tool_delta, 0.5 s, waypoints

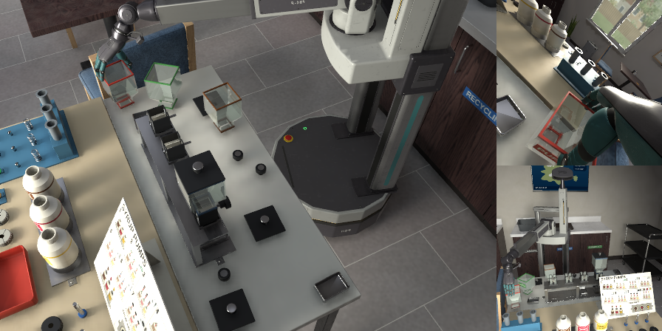R -494 1161 1297, 0 100 -1, -83 0 -56, 93, tips 15 -6 122, 21 104 118, 4 104 122, -13 107 119, -29 101 99. Base. Camera 1322, -1 80 60, 100 1 0

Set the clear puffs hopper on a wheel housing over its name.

R502500486500499499487t502546496i499473506m500488502r501493503l501497501 B500500500
